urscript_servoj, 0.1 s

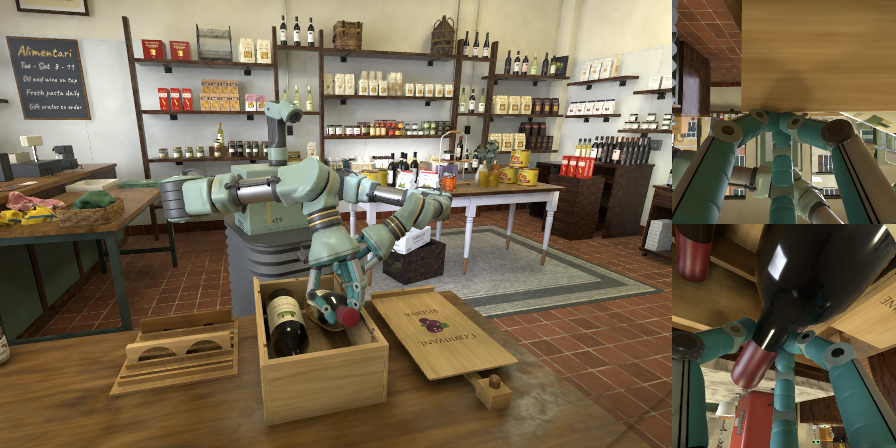R joints 101 24 -89 74 -127 94 127, 683 -125 968, 42 8 -90, 21 96 18, 15, tips 0 -35 146, 5 3 146, -4 3 145. L joints 83 33 -78 96 -74 71 48, 473 -21 946, -22 -79 -57, 91 4 -40, 0, tips 0 2 145, 4 -7 145, -5 -6 147. Torso joints 250. Base. Camera 1161 -432 1282, -83 48 -27, 50 87 0
servoj([1.7602, 0.4205, -1.5486, 1.2930, -2.2096, 1.6333, 2.2235]) # right
rq_move(228) # right
set_thumb([0.000, -0.035, 0.146]) # right
set_index([0.005, 0.003, 0.146]) # right
set_middle([-0.004, 0.003, 0.145]) # right
servoj([1.4490, 0.5813, -1.3539, 1.6691, -1.2895, 1.2394, 0.8323]) # left
rq_move(255) # left
set_thumb([0.000, 0.002, 0.145]) # left
set_index([0.004, -0.007, 0.145]) # left
set_middle([-0.005, -0.006, 0.147]) # left
set_torso([0.250])
set_base([0.000, 0.000, 0.0000])

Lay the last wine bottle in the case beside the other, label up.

servoj([1.7548, 0.4240, -1.5438, 1.2973, -2.2008, 1.6373, 2.2241]) # right
rq_move(205) # right
set_thumb([0.000, -0.003, 0.132]) # right
set_index([-0.028, -0.016, 0.113]) # right
set_middle([0.026, -0.015, 0.115]) # right
servoj([1.4444, 0.5789, -1.3596, 1.6717, -1.2946, 1.2361, 0.8356]) # left
rq_move(176) # left
set_thumb([0.000, -0.024, 0.125]) # left
set_index([-0.027, 0.016, 0.113]) # left
set_middle([0.031, 0.018, 0.111]) # left
